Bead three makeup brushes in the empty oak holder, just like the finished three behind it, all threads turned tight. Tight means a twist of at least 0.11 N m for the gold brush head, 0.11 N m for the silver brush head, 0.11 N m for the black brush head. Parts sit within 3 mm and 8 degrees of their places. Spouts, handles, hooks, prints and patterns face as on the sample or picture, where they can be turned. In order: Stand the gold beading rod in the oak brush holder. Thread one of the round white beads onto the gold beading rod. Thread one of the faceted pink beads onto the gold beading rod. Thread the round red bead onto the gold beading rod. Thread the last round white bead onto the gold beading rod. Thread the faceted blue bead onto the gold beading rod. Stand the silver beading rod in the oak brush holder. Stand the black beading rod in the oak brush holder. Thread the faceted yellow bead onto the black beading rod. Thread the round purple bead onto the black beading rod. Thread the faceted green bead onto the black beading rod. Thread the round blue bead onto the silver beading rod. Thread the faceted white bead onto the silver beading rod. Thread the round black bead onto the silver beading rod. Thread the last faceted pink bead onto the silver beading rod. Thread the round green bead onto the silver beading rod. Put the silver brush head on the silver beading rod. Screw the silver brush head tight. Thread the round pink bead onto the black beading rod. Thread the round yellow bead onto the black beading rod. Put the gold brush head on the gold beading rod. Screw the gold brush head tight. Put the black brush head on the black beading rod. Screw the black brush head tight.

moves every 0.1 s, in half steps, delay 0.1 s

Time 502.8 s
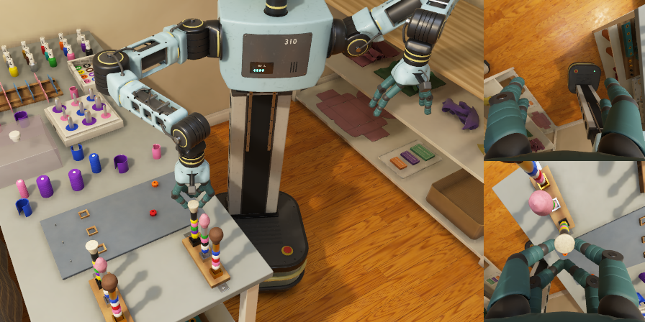C543 R475728460500600500400500496019t518483630i519518630m481503631r481494630e422671515 L604680498500600501401500490112t519566631i519434631m481434631r481566631e638628567

R508498502500548500500
R508498500500544500500
R506498500500532500500
hold
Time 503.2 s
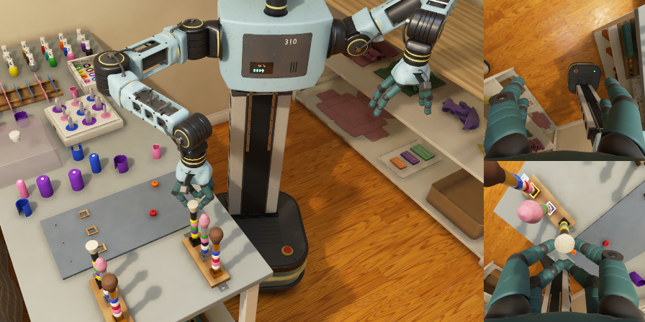C543 R476728460500600501403500523019t518483630i519518630m481503631r481494630e423671515 L604680498500600501401500490112t519566631i519434631m481434631r481566631e638629567

R500498502
hold
hold
Rt500514494i499477489m500478486r500521487
Rt500499500i500499500m500499500r500499500
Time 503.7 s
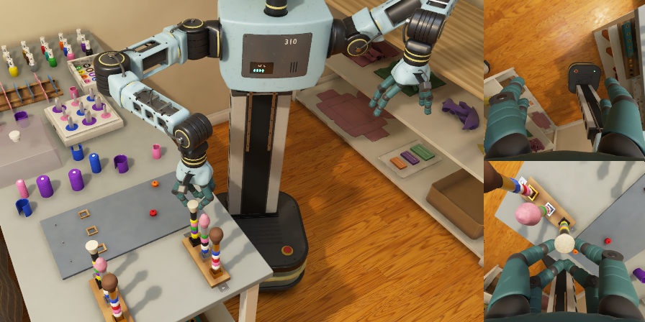C543 R477728460500600501404500527019t518483630i519518630m481504631r481494630e423671514 L604680498500600501401500490112t519566631i519434631m481434631r481566631e638629567

Rt500498500i500502500m500502500r500498500
Rt500496500i500504500m500504500r500497500
Rt500491501i500509500m500515500r500486500
Rt501490501i500510500m500519500r500484500
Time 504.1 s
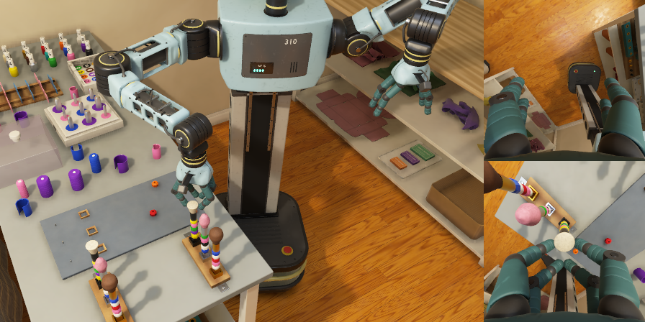C543 R477728460500600501404500527026t518479630i519521631m481507631r481490631e423671515 L604680498500600501401500490112t519566631i519434631m481434631r481566631e638629567

Rt501495501i500504500
Rt501501500i500499500r500493500
Rt500503500
hold
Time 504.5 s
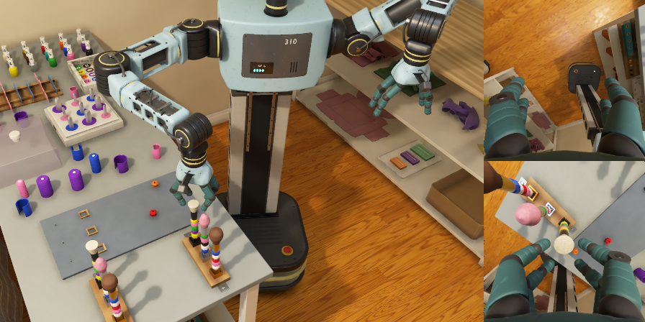C543 R477728460500600501404500527037t519473631i519526631m481525631r481476631e423671515 L604680498500600501401500490112t519566631i519434631m481434631r481566631e638629567

Rr500499500
R500498502
R500486502
R500468502
R500452502e502478500
R500448502
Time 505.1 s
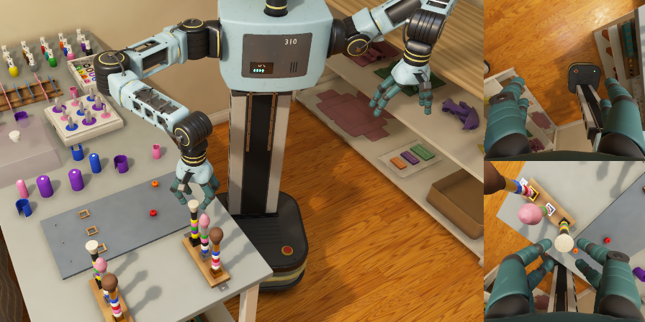C543 R477726460500600501404500527035t518474631i519526631m481525631r481475631e423671515 L604680498500600501401500490112t519566631i519434631m481434631r481566631e638629567

R500458502
R500476502
hold
hold
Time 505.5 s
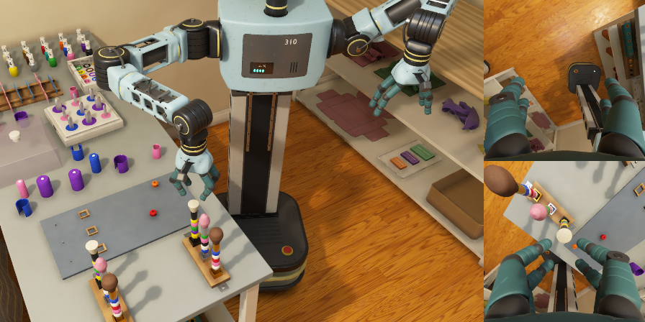C543 R477718460500600500404500527035t518474631i519526631m481525631r481475631e423668515 L604680498500600501401500490112t519566631i519434631m481434631r481566631e638629567

hold
R500480504t500488500i500512500m500512499r500488500
R500462508m500513499r500487500
R497444526t500490500m500511500
R495438550i500505500m500505500
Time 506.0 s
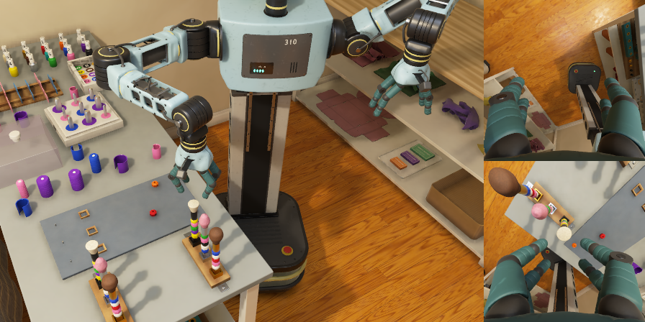C543 R477715460500600500404500527051t518466631i519533631m481533631r481467631e423667515 L604680498500600501401500490112t519566631i519434631m481434631r481566631e638629567

R494444570
R494458580
R494472570
R497482554
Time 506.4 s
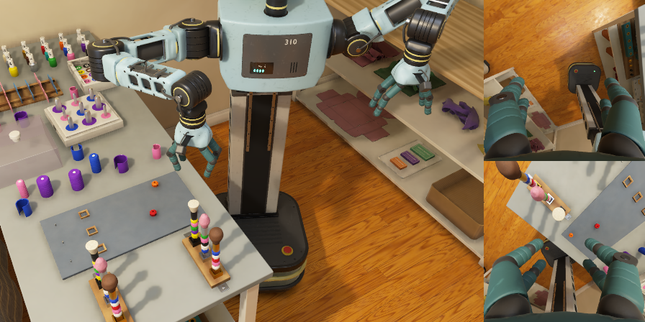C543 R476706470500600500404500527059t518462631i519538631m481538631r481462631e419664520 L604680498500600501401500490112t519566631i519434631m481434631r481566631e638629567

R497490532
hold
R500498506
hold
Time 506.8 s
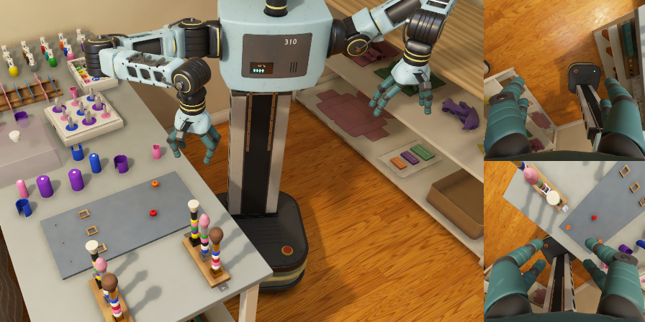C543 R475703477500600500404500527060t518462631i519538631m481538631r481462631e416664523 L604680498500600501401500490112t519566631i519434631m481434631r481566631e638629567

hold
hold
hold
hold
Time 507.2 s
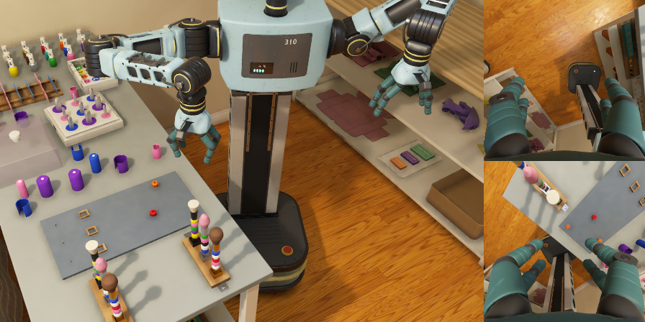C543 R475703477500600501404500527060t518462631i519538631m481538631r481462631e416664523 L604680498500600501401500490112t519566631i519434631m481434631r481566631e638629567

hold
hold
hold
hold
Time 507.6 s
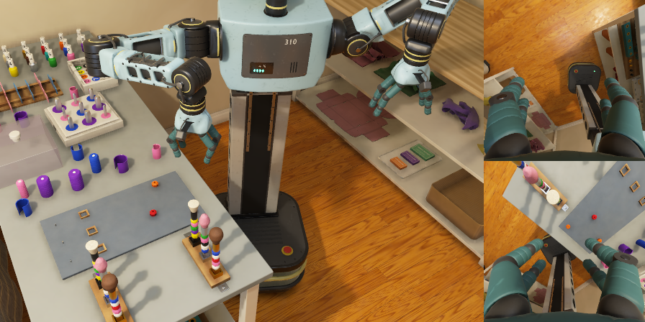C543 R475703477500600501404500527060t518462631i519538631m481538631r481462631e416664523 L604680498500600501401500490112t519566631i519434631m481434631r481566631e638629567

done
